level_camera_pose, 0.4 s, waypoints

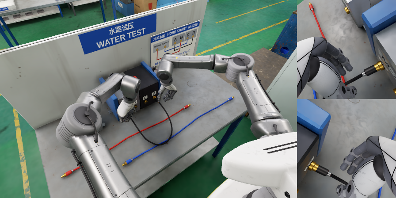R 74 757 689, -38 91 -17, 79 42 45, 30, tips 15 27 134, 26 73 135, 7 74 135, -11 44 71. L -110 756 570, 31 91 28, 72 -41 55, 31, tips 15 -27 134, 26 -74 135, 7 -74 135, -11 -43 71. Base. Camera 876, -1 74 67, 100 1 0
R518689422462591483579542545030t500500500i500500500m500500500r500500500 L473689392531591528572459555031t500500500i500500500m500500500r500500500 B500500500

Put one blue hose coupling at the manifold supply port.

R539687426466594491591535522029t500501500m500499501 L473687383522594527557465575019t500494499i500503500m500503500r500499500 B501500500
